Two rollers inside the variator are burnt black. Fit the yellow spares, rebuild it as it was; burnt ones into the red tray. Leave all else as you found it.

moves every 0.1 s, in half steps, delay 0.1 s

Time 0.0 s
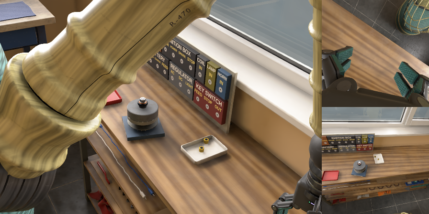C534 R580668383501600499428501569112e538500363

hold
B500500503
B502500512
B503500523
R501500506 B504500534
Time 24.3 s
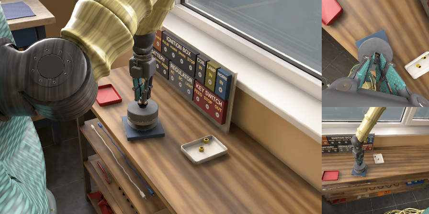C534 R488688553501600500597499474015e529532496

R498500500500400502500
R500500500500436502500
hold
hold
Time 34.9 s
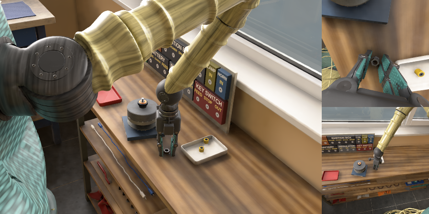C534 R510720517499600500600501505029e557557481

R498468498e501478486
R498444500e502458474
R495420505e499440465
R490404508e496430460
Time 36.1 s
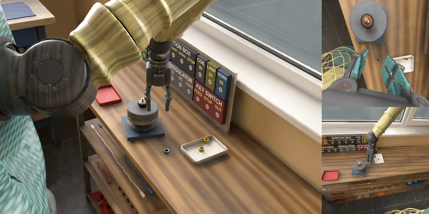C534 R499681534500600500600500505048e551533474

R452494580e458508561
R453500578e456512564
R463510559e466516552
R477518538
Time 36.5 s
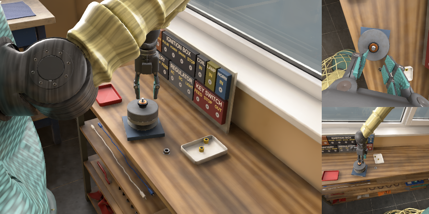C534 R490682550500600499600500505048e542535487

R490514516
hold
hold
hold
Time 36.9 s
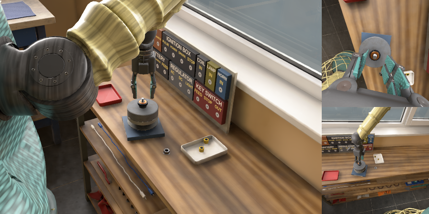C534 R488684552500600500600500505048e540536489

hold
hold
R497522503500500500496
R495544505
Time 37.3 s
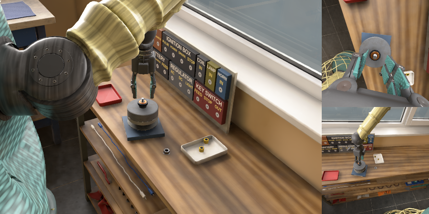C534 R488685552500600500600500505048e540537491

R497546505
R499534504
R498516498
R498504498
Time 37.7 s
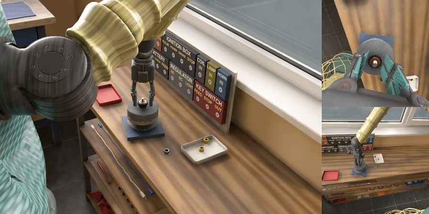C534 R488693553500600500600500505044e537541495

hold
R500500500500500500460
R500498500500500500460
R500498500500500500461
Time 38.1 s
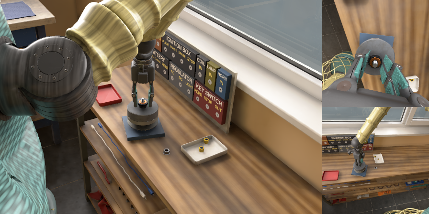C534 R488693553500600500600500505032e537541495

hold
hold
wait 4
R498470500e508486483
R500444500e515472468
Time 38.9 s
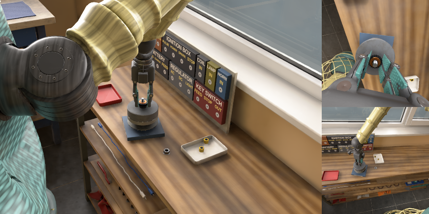C534 R488693553500600500600500505032e538540494

R511436496e521470460
R524444493e526474456
R555462489e542490446
R585482486e557506436
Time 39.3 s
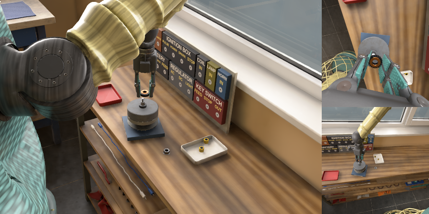C534 R491681552500600500600500505032e542536487

R594500481e558518439
R590510482e550522449
R579524484
R568534488
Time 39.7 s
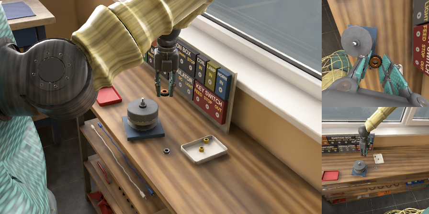C534 R512681549499600500600501505032e556540472

R557544490
R554554489
R547568490e515544505
R539578492e512548513
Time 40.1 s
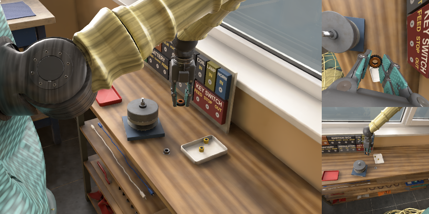C534 R525691547500600500600500505032e561548471

R526586495e500550531
R517590498e494552538
R511584498e492550537
R505574497e491542533
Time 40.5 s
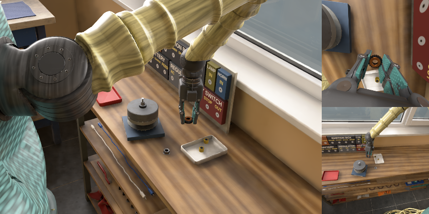C534 R531711546500600499600500505032e560560478

R500548498e491526525
R498526500e492516517
R496508501e496506507
Re500502502
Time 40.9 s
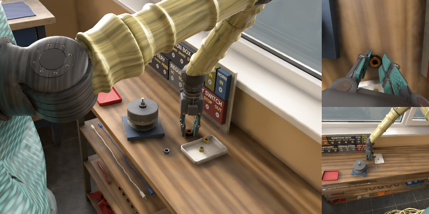C534 R531721545500600500600500505032e558564482

hold
hold
R500498500500500500513
hold
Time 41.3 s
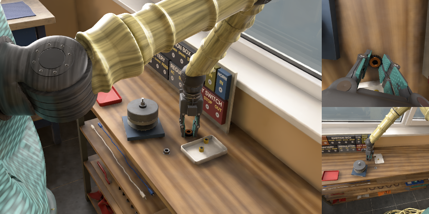C534 R531721546500600500600500505032e558564482

R498496500
R498492500
R498468500
R496442499
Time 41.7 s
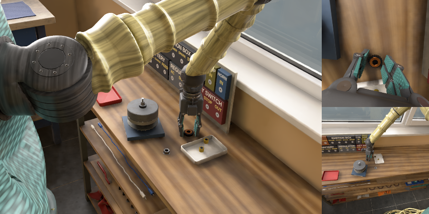C534 R531720546500600500600500505045e559563482

R490416500e513454460
R485400501e512448453
R477402503e506448460
R466412505498500500497e497452475
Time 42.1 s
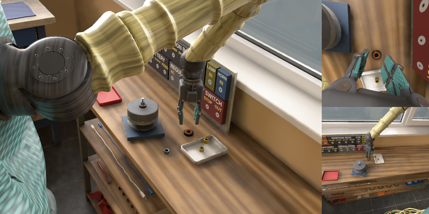C534 R529700546500600501600500505045e561551471

R457424509e488456489
R448436511
R438450511
R432462512
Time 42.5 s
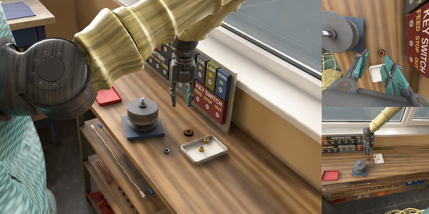C534 R520685548500600500600500505042e557542471

R423476514500500500500e466478534
R417486515
R406494517
R402500518
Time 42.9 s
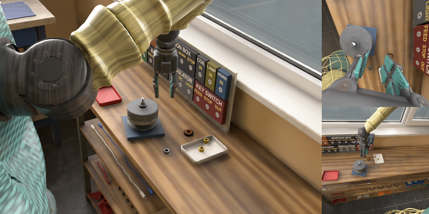C534 R503681550500600500600500505042e547536481

R421510514e454498552
R451518508
R481514504
hold
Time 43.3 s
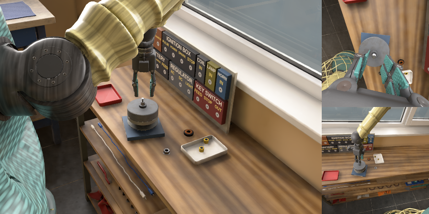C534 R488683553501600500600499505042e539536490

hold
hold
hold
hold
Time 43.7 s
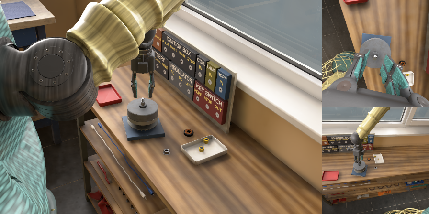C534 R488683553500600500600500505042e540537490

R500524498500500500497
R498546498
R498550500
R498538502
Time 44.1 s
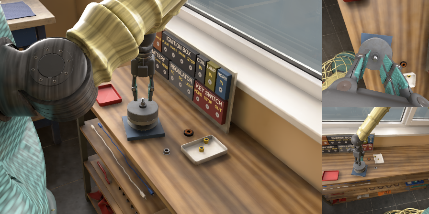C534 R488690553500600500600500505039e538540494

R500526498
R500516498e501512506
R500508500e503508503
Re502502500
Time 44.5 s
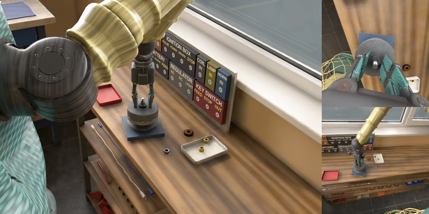C534 R488695553500600500600500505039e537543496

hold
R498498498500500500462
hold
hold
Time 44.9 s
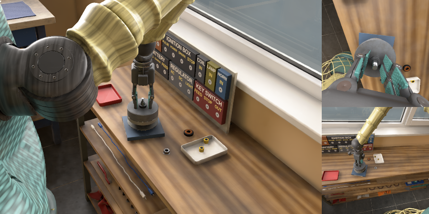C534 R488695553500600500600500505038e537543496

hold
hold
hold
R498472500
R498442500
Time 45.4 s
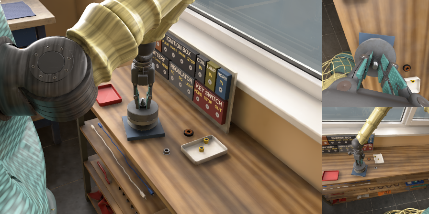C534 R488695553500600500600500505026e538542495

R498416500e518458457
R498410502e518458453
R497422514e511470466
R498444530
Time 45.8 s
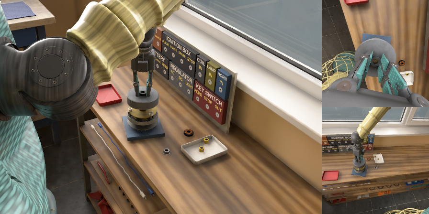C534 R488677553500600501600500505026e541533486

R500468559
R500484584
R501500588
R502510584
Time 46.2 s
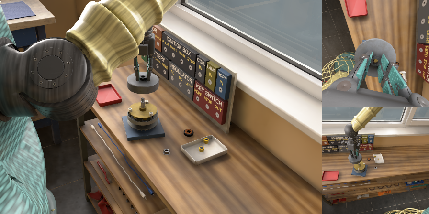C534 R488671565500600499600500505026e539534489

R500522574e480542545
R500532567
R501546560
R501556551
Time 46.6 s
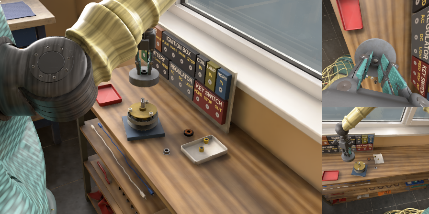C534 R488677583500600499600500505026e532545502

R501568541
R499578535
R500590527
R500596518
